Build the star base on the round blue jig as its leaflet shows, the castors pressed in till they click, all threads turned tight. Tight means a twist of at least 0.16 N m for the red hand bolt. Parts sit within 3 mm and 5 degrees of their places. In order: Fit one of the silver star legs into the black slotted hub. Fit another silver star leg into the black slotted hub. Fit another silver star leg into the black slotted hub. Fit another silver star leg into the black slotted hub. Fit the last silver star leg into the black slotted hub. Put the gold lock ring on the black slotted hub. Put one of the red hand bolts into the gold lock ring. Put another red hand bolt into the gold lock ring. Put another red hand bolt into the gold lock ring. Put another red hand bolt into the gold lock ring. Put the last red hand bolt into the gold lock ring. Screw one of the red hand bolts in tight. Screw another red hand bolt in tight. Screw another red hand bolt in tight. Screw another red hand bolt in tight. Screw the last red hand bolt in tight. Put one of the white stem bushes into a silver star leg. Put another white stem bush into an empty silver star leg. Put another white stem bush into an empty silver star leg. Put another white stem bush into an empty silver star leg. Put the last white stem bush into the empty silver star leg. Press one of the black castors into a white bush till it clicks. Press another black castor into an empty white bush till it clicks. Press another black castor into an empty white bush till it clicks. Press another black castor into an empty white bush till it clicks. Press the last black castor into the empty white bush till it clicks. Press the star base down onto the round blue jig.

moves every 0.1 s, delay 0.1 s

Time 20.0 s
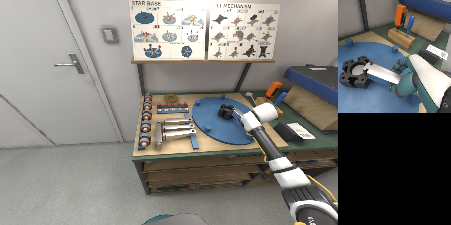C543 R617625374484590540591498542025t515526624i524567625m506566626r490543556l478541551e602604264 E487535

R499510499495500498500
R499512499497500499500
R500511499
R500509498502500501500
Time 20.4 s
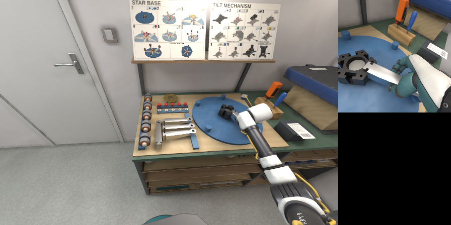C543 R617630374486593534591498542025t516526624i524567625m506566626r490543556l478541551e597608267 E487535

R500506497505500501500
R500501497504500501500
R499499498
hold
